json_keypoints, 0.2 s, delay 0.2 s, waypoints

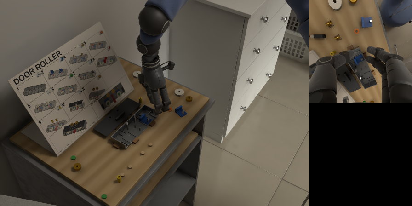R 355 -707 88, -7 6 -100, 21 98 5, 33, tips 0 -29 176, 15 27 178, -15 27 178. Base. Camera 956 55 1023, -44 -57 -69, -79 61 0
{"arm": {"points": [363.4, -715.0, 207.2, 349.6, -733.3, 86.5, 360.7, -681.2, 89.1], "thumb": [0.0, -28.6, 176.1], "index": [15.2, 27.3, 177.8], "middle": [-15.2, 27.2, 178.2]}, "base": [0.0, 0.0, 0.000]}

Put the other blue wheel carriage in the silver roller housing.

{"arm": {"points": [321.4, -702.4, 207.5, 328.0, -718.2, 85.8, 305.8, -669.6, 90.0], "thumb": [0.0, -29.2, 176.2], "index": [15.2, 26.9, 177.7], "middle": [-15.2, 26.9, 178.1]}}
